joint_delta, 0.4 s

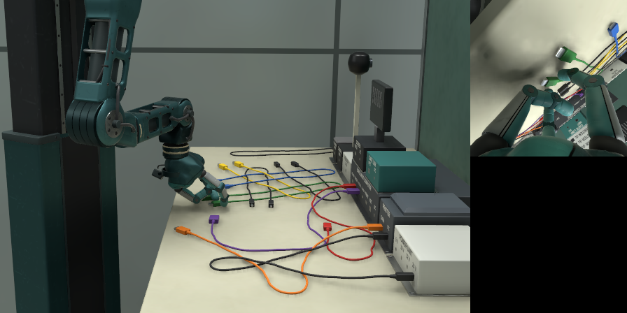R joints -92 -24 118 0 -93 35, 127 234 9, 35 54 -77, 42 64 64, 38, tips 0 29 106, 23 13 152, -23 13 152. Torso joints 791. Base. Camera 953 -1044 480, -50 83 -23, 86 52 1

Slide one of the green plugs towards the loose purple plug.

R500500499500500499473t500500499i484491493m516490493 B500500500
